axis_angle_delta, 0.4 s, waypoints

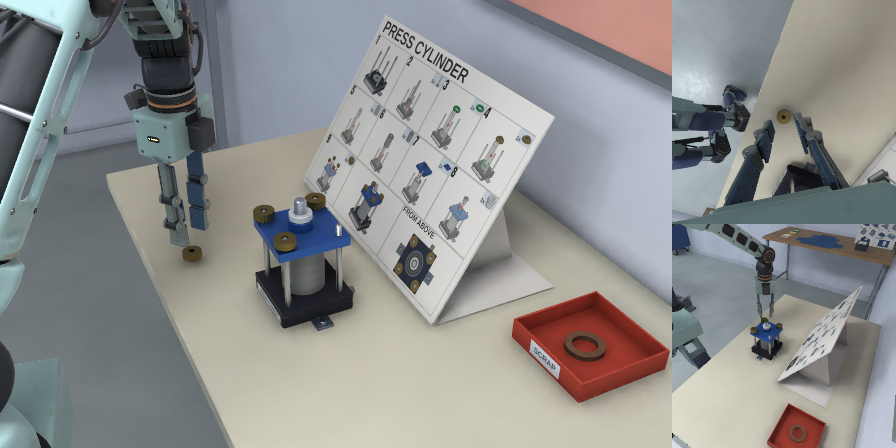R 254 429 862, 0 -1 -100, 62 79 0, 37. Base. Camera 256 -566 1474, 17 83 -54, 98 -21 -1

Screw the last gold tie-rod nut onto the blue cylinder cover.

position: -0.1 0.0 -3.7; rotation: 0.06 -0.04 1.00 1.9
base: 0.0 0.0 0.0
